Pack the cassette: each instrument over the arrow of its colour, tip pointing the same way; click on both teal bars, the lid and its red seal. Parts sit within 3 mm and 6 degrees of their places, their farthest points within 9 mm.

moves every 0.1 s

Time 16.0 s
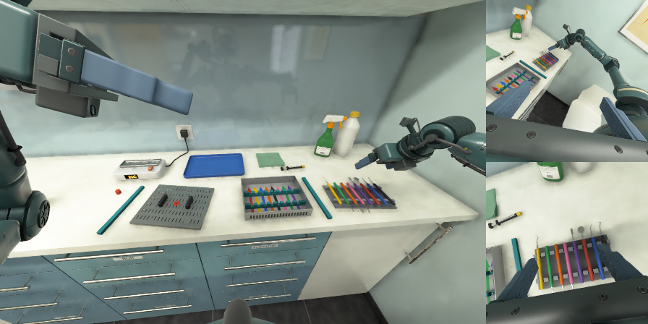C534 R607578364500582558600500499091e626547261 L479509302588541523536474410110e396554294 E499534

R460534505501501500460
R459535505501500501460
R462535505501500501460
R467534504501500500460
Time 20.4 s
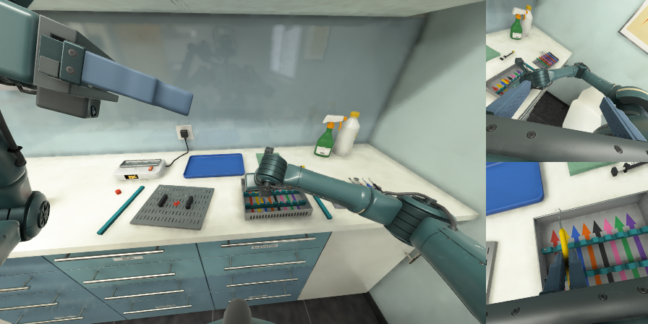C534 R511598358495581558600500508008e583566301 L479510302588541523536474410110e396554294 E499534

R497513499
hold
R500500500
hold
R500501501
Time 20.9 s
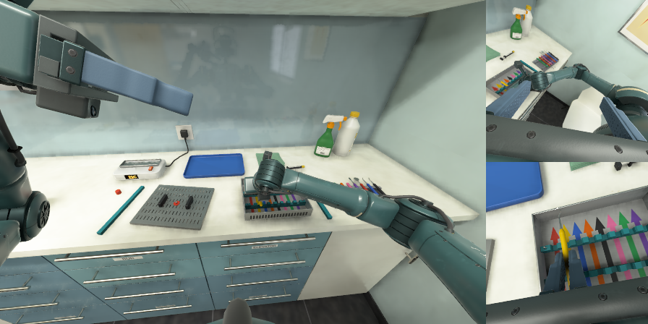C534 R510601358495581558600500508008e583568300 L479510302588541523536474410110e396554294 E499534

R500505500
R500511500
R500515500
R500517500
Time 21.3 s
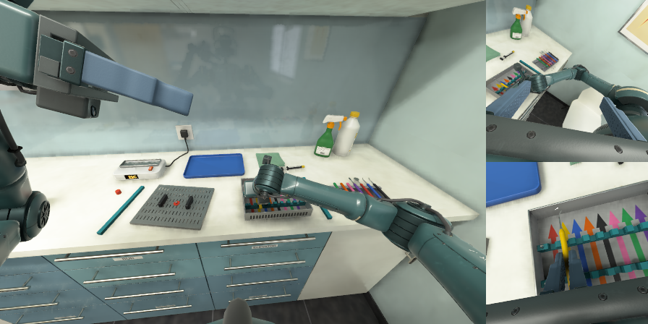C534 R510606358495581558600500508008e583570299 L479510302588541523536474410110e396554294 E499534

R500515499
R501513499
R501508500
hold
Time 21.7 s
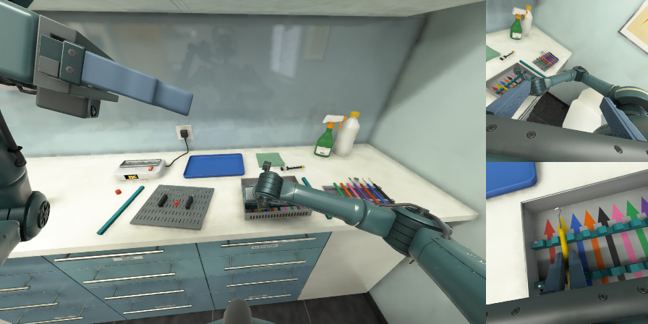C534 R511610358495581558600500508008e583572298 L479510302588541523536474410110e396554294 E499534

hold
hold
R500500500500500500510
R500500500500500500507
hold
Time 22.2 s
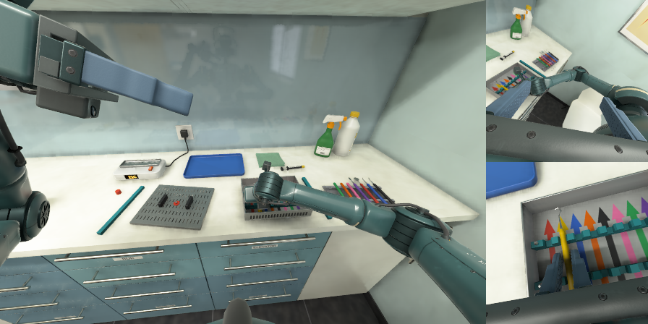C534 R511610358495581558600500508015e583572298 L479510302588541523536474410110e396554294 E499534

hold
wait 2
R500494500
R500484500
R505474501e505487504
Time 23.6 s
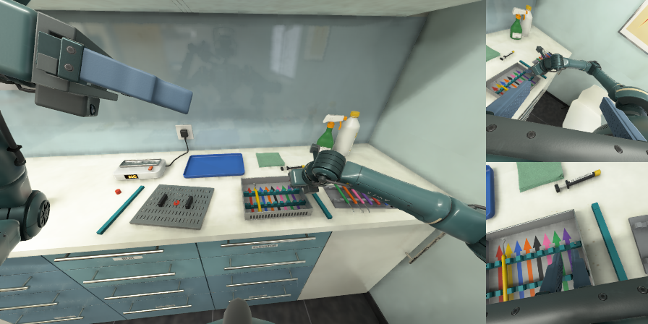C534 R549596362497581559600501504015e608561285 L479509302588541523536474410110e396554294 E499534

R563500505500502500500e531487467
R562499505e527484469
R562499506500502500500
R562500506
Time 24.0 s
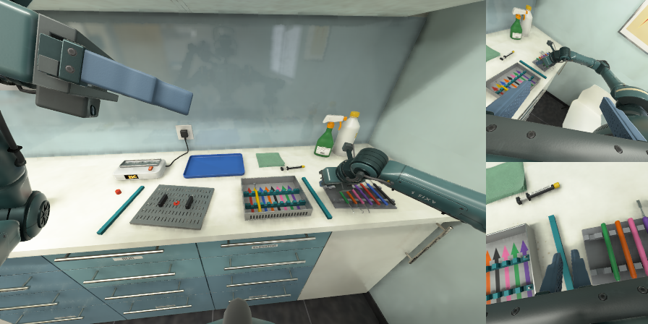C534 R575596364498581559600501502015e619556272 L479510302588541523536474410110e396554294 E499534

R562500505500501500500
R561499505500502500500
R561499505
R555503505
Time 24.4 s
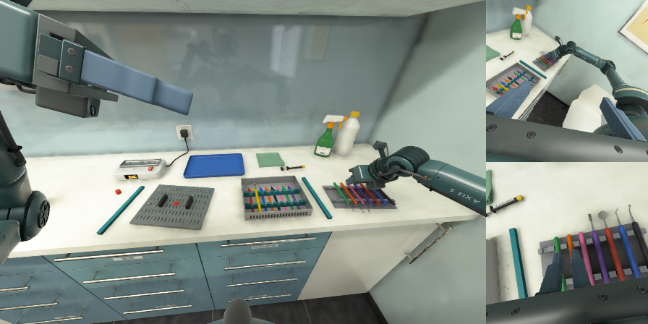C534 R601596366499581559600501500015e625552263 L479509302588541523536474410110e396554294 E499534

R546507504501501500500
R531512502
R516517501500501499500
R506517500
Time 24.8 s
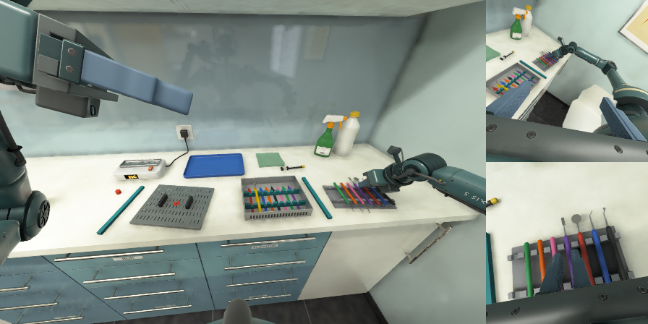C534 R612601367500580559600500499015e626552260 L479509302588541523536474410110e396554294 E499534

hold
hold
hold
hold
R500507500
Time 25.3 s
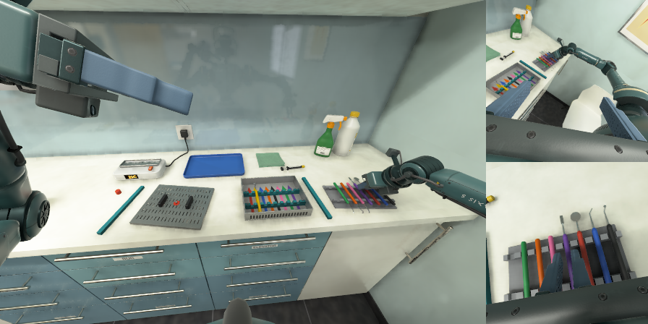C534 R612602367501580560600500499015e626553260 L479509302588541523536474410110e396554294 E499534

R500513500
R500517500
R500514501
R499509500
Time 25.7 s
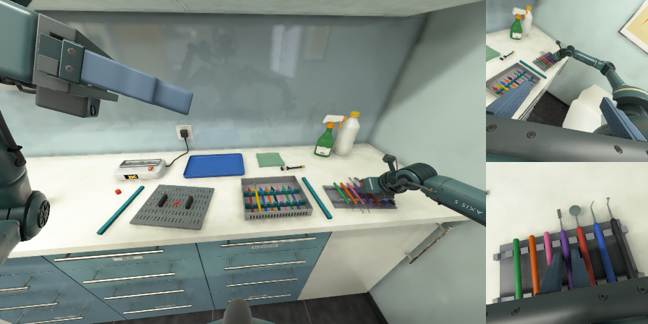C534 R612609367501580559600500499015e625554261 L479509302588541523536474410110e396554294 E499534

R500503500
hold
hold
R500500500501500500485
hold
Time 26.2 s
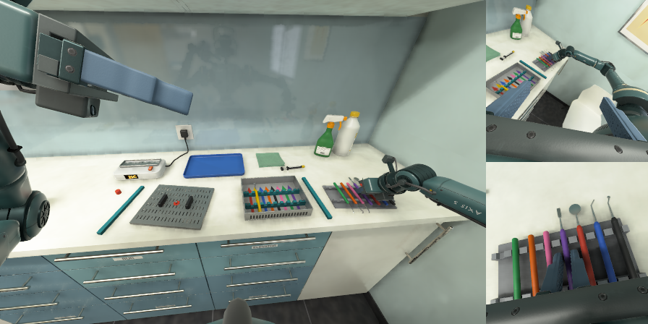C534 R612609367501580560600500499009e625555261 L479509302588541523536474410110e396554294 E499534

hold
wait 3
R500498500
R500489500
R498477500
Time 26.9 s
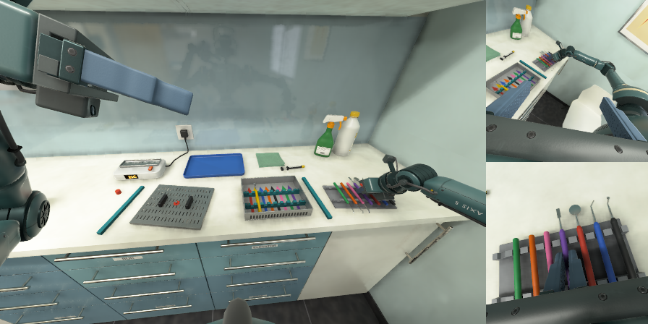C534 R612607367501580560600500499008e625554260 L479510302588541523536474410110e396554294 E499534

R490469500
R480468499
R464477497499499500500e499494505
R449490496499498500500
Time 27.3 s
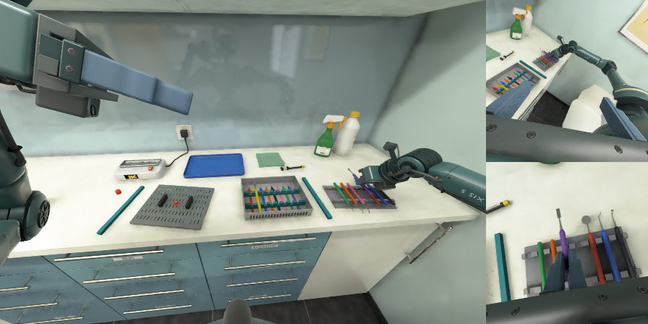C534 R604596366500580560600500499008e625551261 L479510302588541523536474410110e396554294 E499534

R439498495500497500500
R437501495500497500500
R436502494500497500500
R436501495
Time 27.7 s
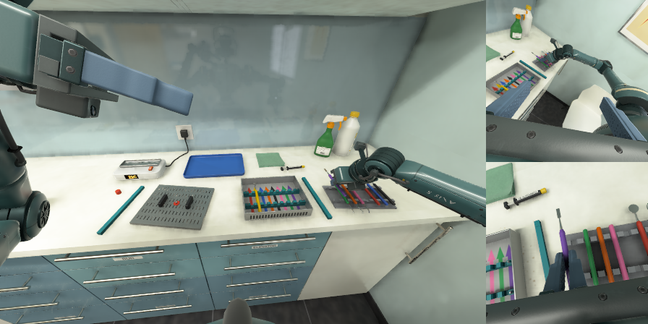C534 R579596364498580560600500503008e621555269 L479510302588541523536474410110e396554294 E499534

R436501495499497500500
R438501495e477509531
R446506495500498501500
R458512496500498501500
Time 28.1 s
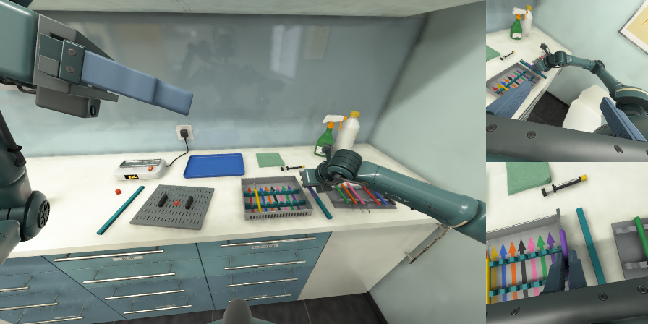C534 R554596362496581559600500506008e612559281 L479510302588541523536474410110e396554294 E499534

R475518498
R489519499500499500500
R497514499
hold
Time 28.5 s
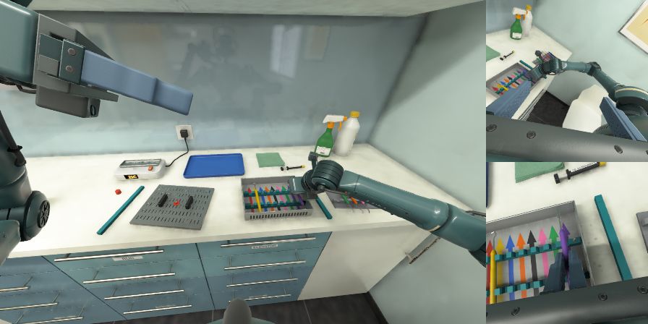C534 R546603361495581559600500508008e609564283 L479510302588541523536474410110e396554294 E499534

hold
hold
R500506501
R500513501
R500516500
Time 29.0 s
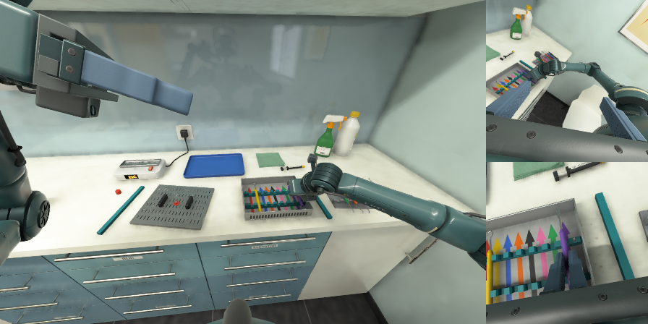C534 R546606362495581559600500508008e608565283 L479510302588541523536474410110e396554294 E499534

R500514500
R500508500
hold
hold
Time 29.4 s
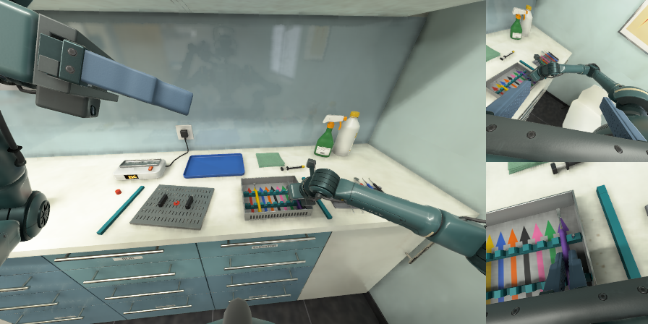C534 R546610362495581559600500508008e608566283 L479510302588541523536474410110e396554294 E499534

R500500500500501499510
R500500500500501499507
R500500500500500500500
hold
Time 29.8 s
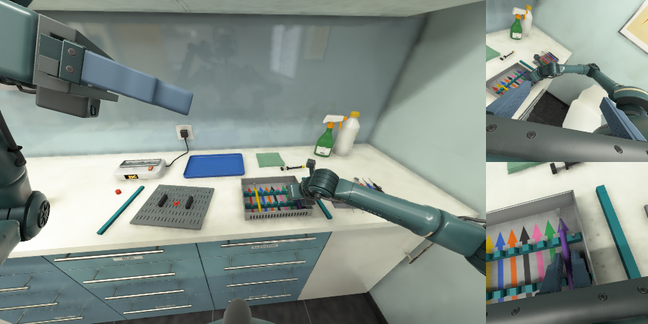C534 R547610361496581559600500507015e608566283 L479510302588541523536474410110e396554294 E499534

hold
hold
R500499500
R500490500
R502479500
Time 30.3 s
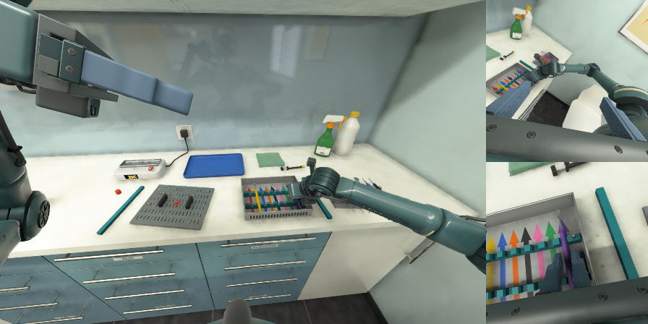C534 R547607361496581559600500507015e608566283 L479510302588541523536474410110e396554294 E499534

R508471501
R518470502
R533479503500501500500
R546489504501502500500
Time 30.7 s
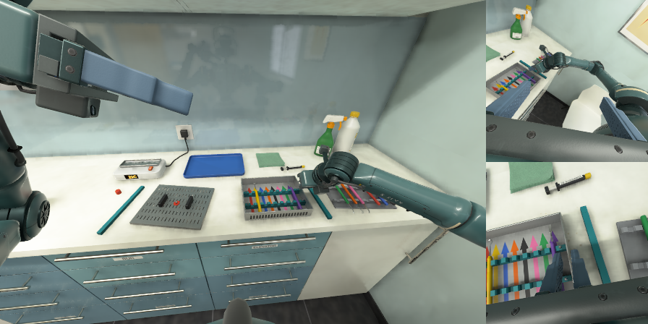C534 R556597362496580559600500506015e612560280 L479510302588541523536474410110e396554294 E499534

R555497504501502500500
R559498504500502500500
R560499504500502500500e520484472
R560499505500502500500
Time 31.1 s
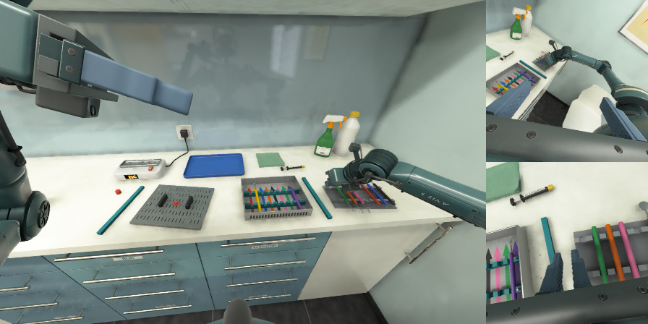C534 R581596364498580560600500504015e621555269 L479510302588541523536474410110e396554294 E499534

R560499505500502500500
R561499504501502500500
R560499504501502500500
R557500504500502500500
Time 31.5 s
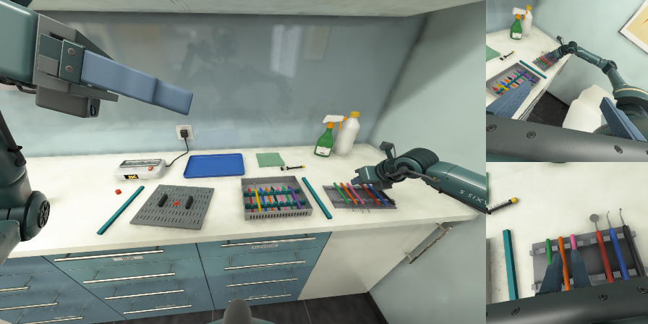C534 R606596366499580561600500501015e626551261 L479510302588541523536474410110e396554294 E499534

R548504504500502500500
R536509503
R521515501500501500500
R510518500
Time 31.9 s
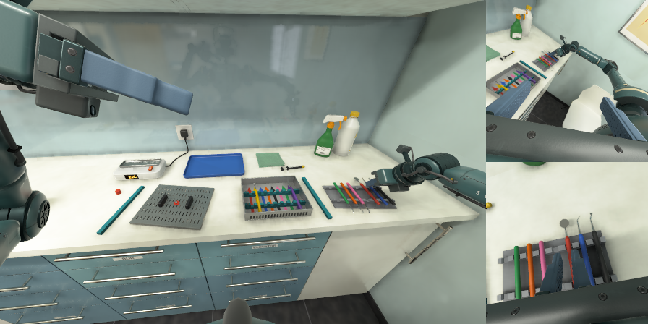C534 R619600366500580560600501499015e626551259 L479510302588541523536474410110e396554294 E499534

R502513500
hold
hold
hold
R500507500
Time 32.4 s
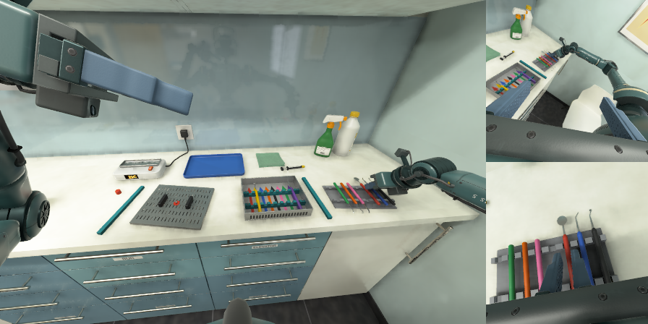C534 R619602366500580561600500499015e626552259 L479510302588541523536474410110e396554294 E499534

R500514500
R500518500
R500515500
R500509500
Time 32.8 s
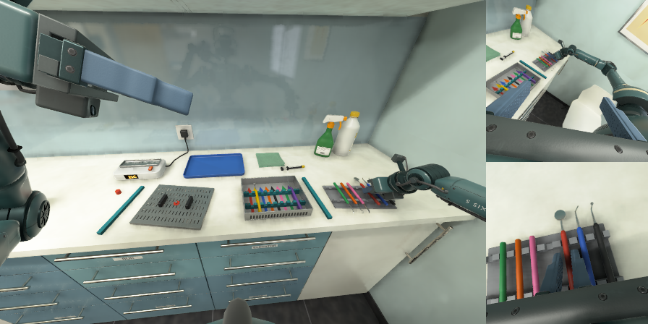C534 R619608366500580560600500499015e626554259 L479510302588541523536474410110e396554294 E499534

R500503500
hold
hold
R501500500501500500485
hold
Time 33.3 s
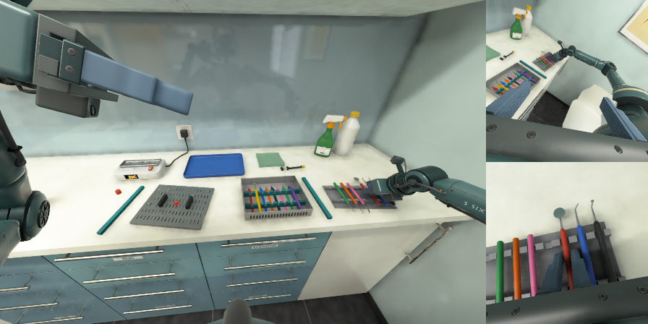C534 R619609367500579561600500499011e626554259 L479510302588541523536474410110e396554294 E499534

hold
hold
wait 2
R500494500
R500483500
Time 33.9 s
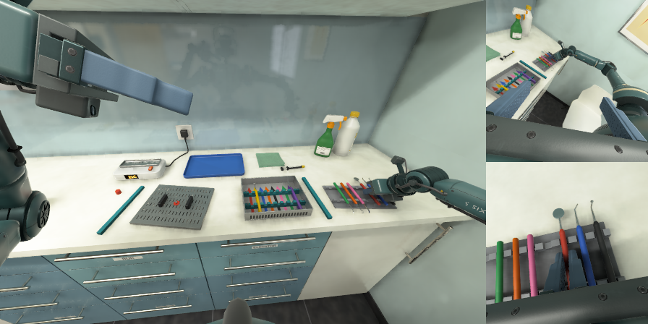C534 R619608366500579561600500499008e626554259 L479510302588541523536474410110e396554294 E499534

R495472500
R486465499
R471469498
R454478497499499500500
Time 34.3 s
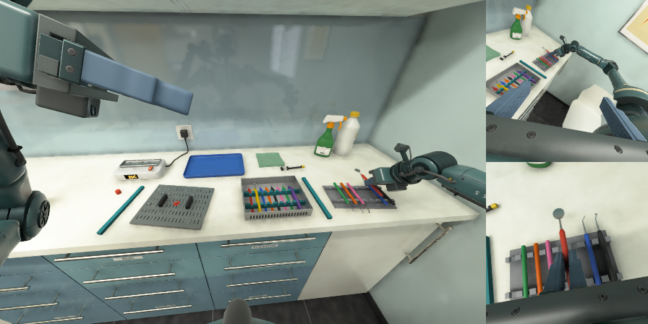C534 R614596366500579561600500499008e626551258 L479510302588541523536474410110e396554294 E499534

R440488496e496500511
R432492496500498500500
R430494495
R429496495500498500500
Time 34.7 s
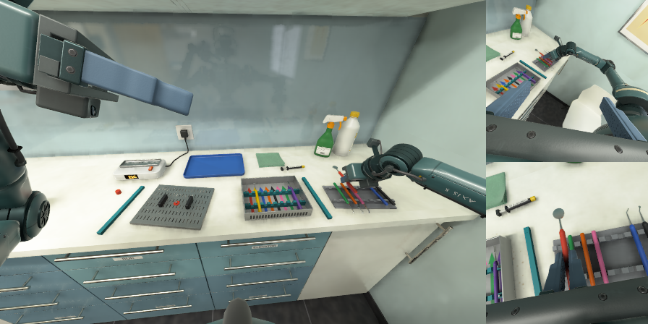C534 R587592364499579561600500501008e624552265 L479510302588541523536474410110e396554294 E499534

R428497495
R428499495500498500500
R429500495e472511537
R429501495500498500500e466510539
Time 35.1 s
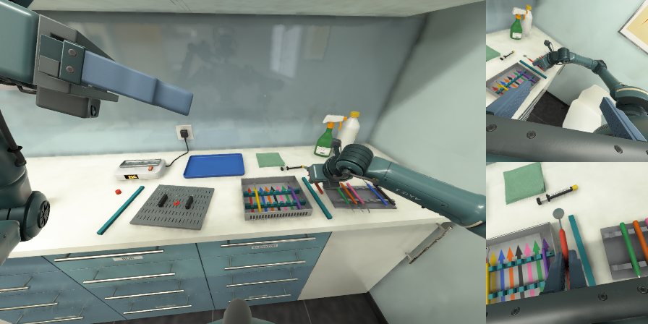C534 R557591362498579561600500503008e614558279 L479510302588541523536474410110e396554294 E499534

R429503494e460511539
R429505494499498500500e456512537
R429506495e453511534
R430507495500498501500
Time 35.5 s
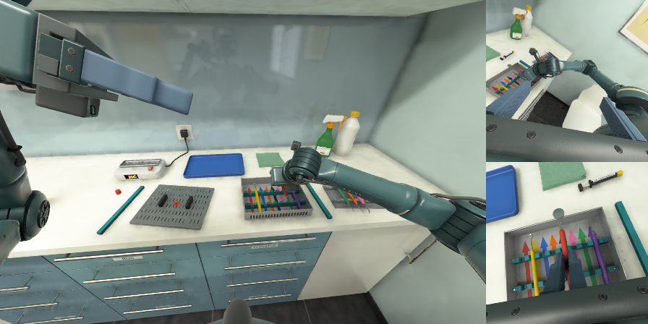C534 R527593360497580560600500506008e596562295 L479509302588541523536474410110e396554294 E499534

R438509495
R450514496500499500500
R467519497
R483521498500499500500
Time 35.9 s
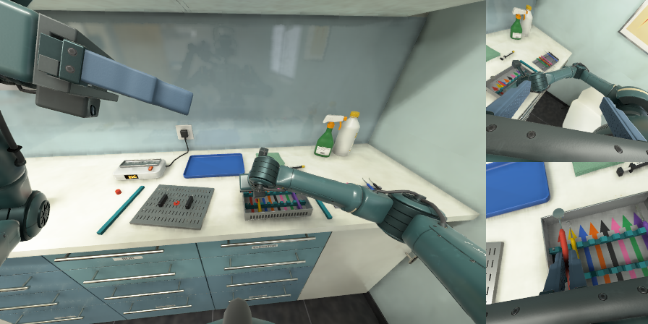C534 R506599358496580560600500507008e579566302 L479510302588541523536474410110e396554294 E499534

R494517499
R499509500
hold
hold
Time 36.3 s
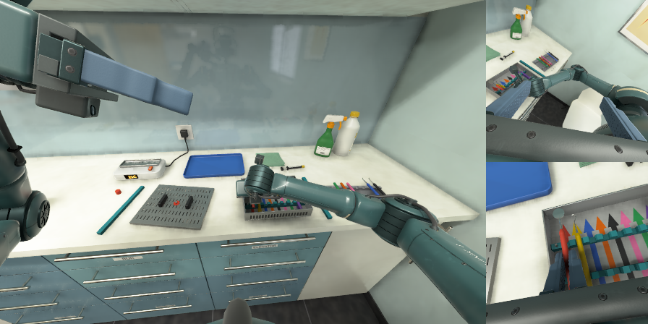C534 R505603358495580560600500508008e578569302 L479509302588541523536474410110e396554294 E499534

hold
R500506499
R500513499
R500517499
R500515500500500501500
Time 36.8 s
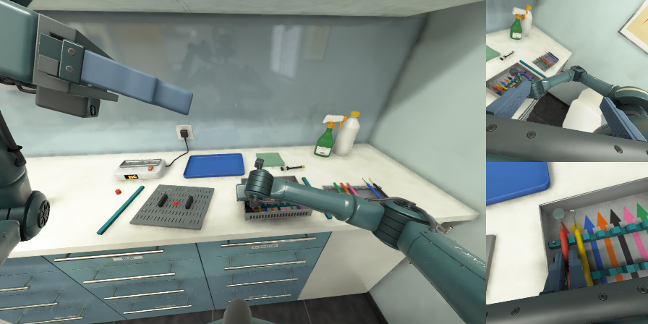C534 R505608358495580560600500508008e578571301 L479510302588541523536474410110e396554294 E499534

R500509500
hold
hold
R500500499500500500510
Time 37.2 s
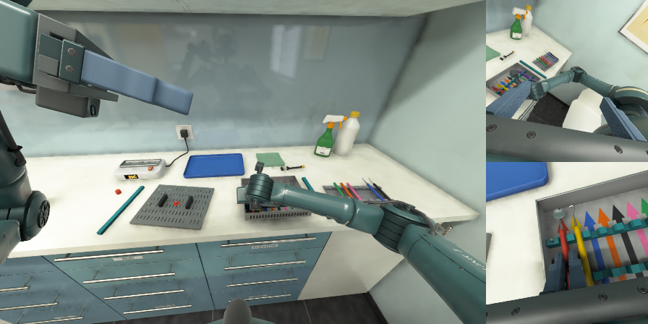C534 R505610358495580560600501508008e578572300 L479509302588541523536474410110e396554294 E499534

R500500500500500500507
hold
R500500500
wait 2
R500499500
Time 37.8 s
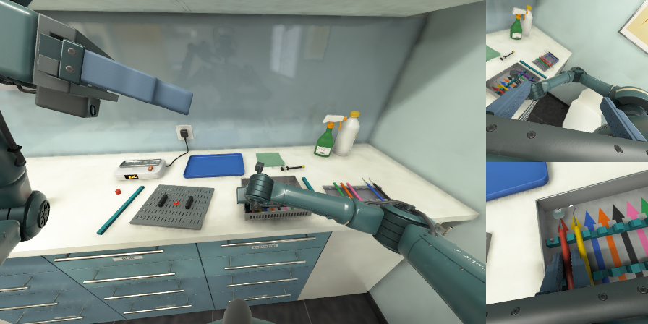C534 R505610358495580560600501508015e578572300 L479509302588541523536474410110e396554294 E499534

R500490500
R501479500
R508470501
R518468502
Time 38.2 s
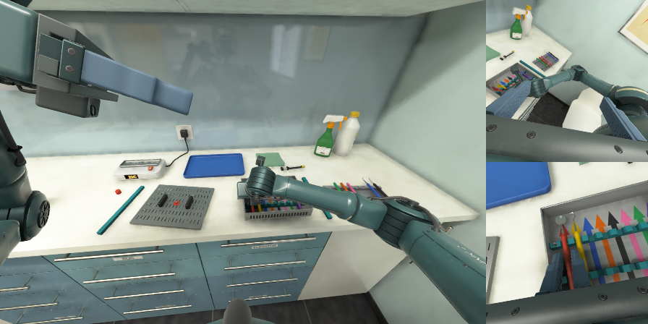C534 R506602358495580560600501508015e579569301 L479510302588541523536474410110e396554294 E499534

R535475503500501500500
R549483504
R560489504500501500500e547487478
R565491505500501500500e549486472
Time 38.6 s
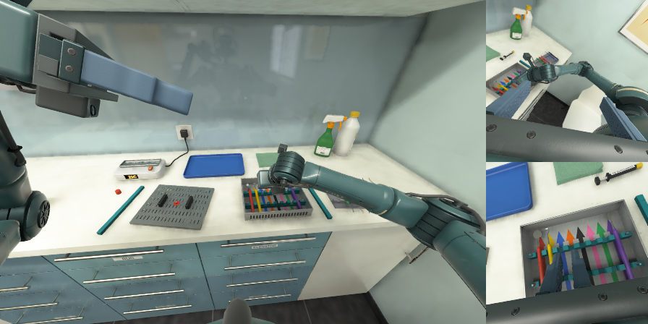C534 R524594359495580560600501507015e594563296 L479509302588541523536474410110e396554294 E499534

R568493505500502500500e546487468
R568495505e542488465
R568497505500502500500e538487464
R568497505
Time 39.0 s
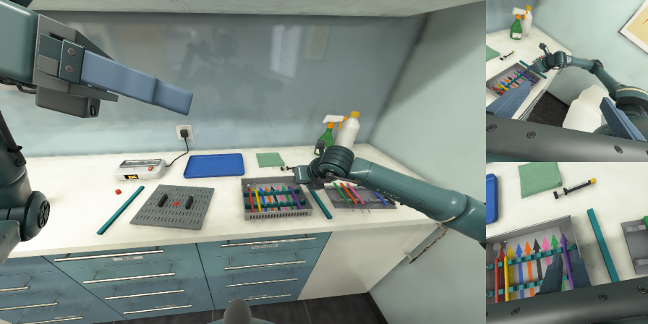C534 R552592361496580560600501504015e612558281 L479509302588541523536474410110e396554294 E499534

R568499505500502500500
R568500505
R568502505500501499500
R568503505500501499500
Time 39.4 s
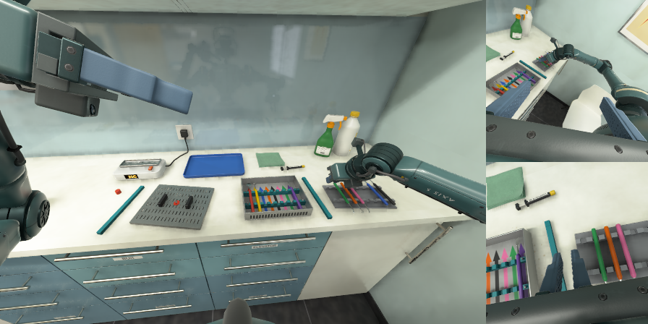C534 R581591363498579561600501503015e623553267 L479509302588541523536474410110e396554294 E499534

R567505505500502500500
R567506505
R566506505500502500500
R563507504
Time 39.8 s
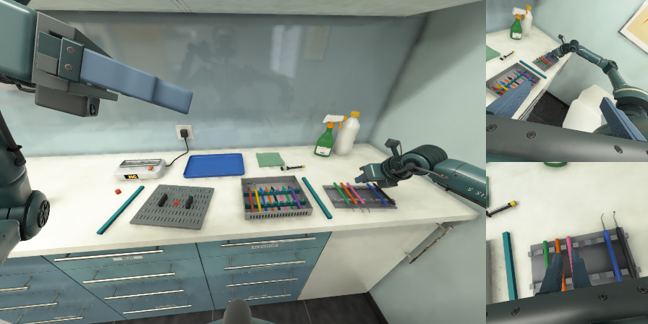C534 R609593365499579561600501500015e626550259 L479509302588541523536474410110e396554294 E499534

R551511503
R538515502
R521518502
R510518501500501500500
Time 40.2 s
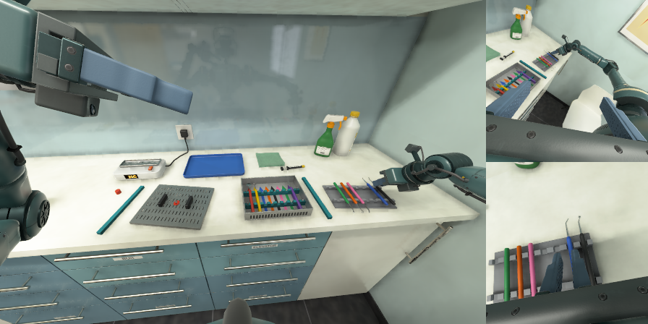C534 R625599366500579561600501500015e627551258 L479509302588541523536474410110e396554294 E499534

R502513500
R500505500
hold
hold
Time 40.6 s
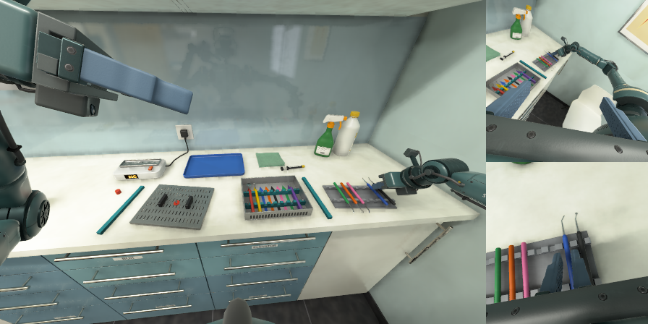C534 R626602366500579561600501499015e626552258 L479509302588541523536474410110e396554294 E499534

R500507500e500498501
R499514500
R500516500
R500515500
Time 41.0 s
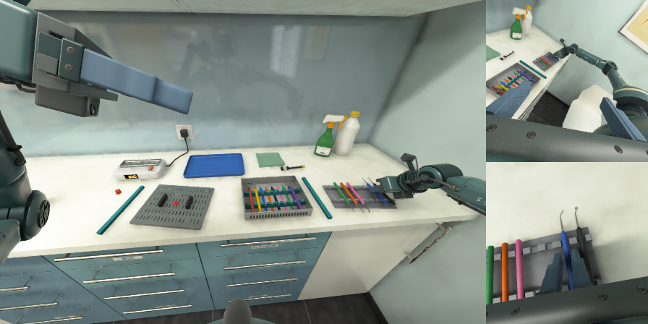C534 R626607366500579561600501499015e626552259 L479509302588541523536474410110e396554294 E499534

R500509500
hold
R500500500
hold
R500500500500500500485
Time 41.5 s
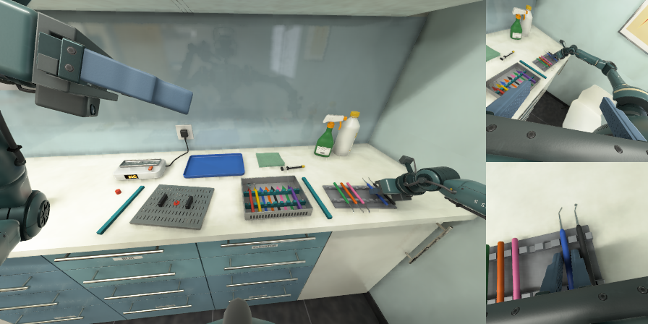C534 R626609366500579561600501499015e626553259 L479509302588541523536474410110e396554294 E499534

hold
R500500500
hold
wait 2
R500498500
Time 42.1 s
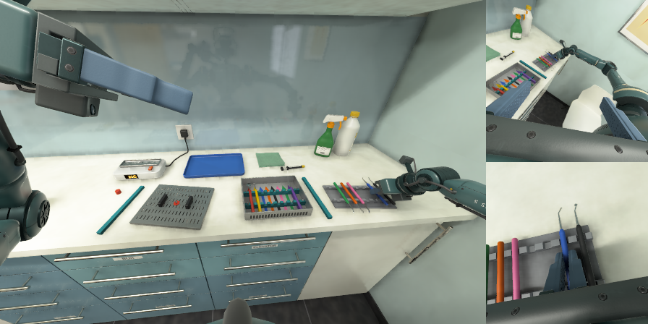C534 R626609366500579561600501499008e626553259 L479509302588541523536474410110e396554294 E499534

R500489500
R499478500
R492469500
R482466499
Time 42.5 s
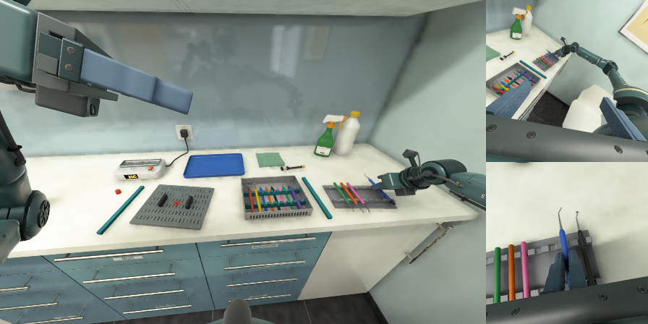C534 R625601366500579561600501499008e627551258 L479509302588541523536474410110e396554294 E499534

R466473498500499500500
R451483496
R439491496500498500500
R433493496
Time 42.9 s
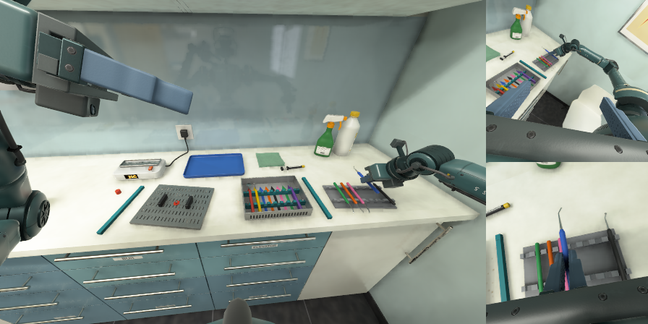C534 R606593365499579561600501500008e626550259 L479509302588541523536474410110e396554294 E499534

R431495495500498500500
R430496495500498500500
R430497495e485509528
R431499496500498500500e481509532
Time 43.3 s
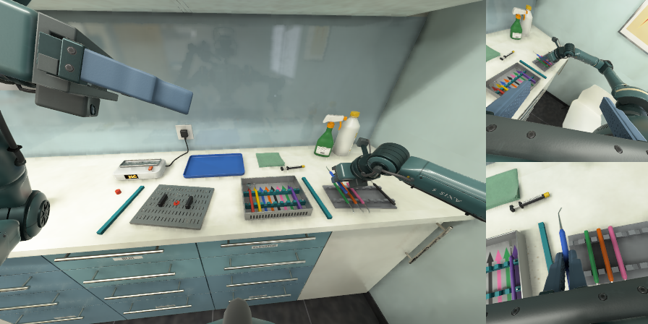C534 R577591363498579561600501502008e622554269 L479509302588541523536474410110e396554294 E499534

R431501496e476511535
R430503495499498500500e471514537
R431504495e467514537
R431505495500498500500e462513537
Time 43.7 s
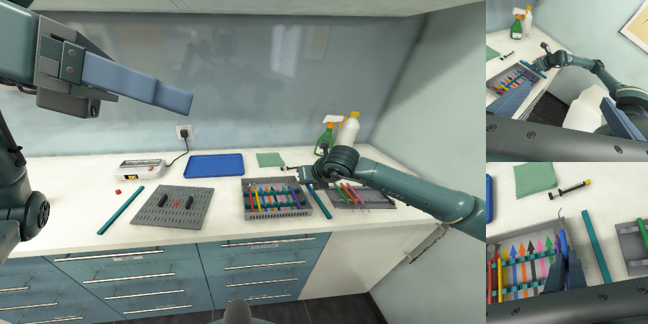C534 R549592361497580560600500505008e610559284 L479510302588541523536474410110e396554294 E499534

R432507495500498500500
R436509495500498500500
R448513496
R461517497500499501500
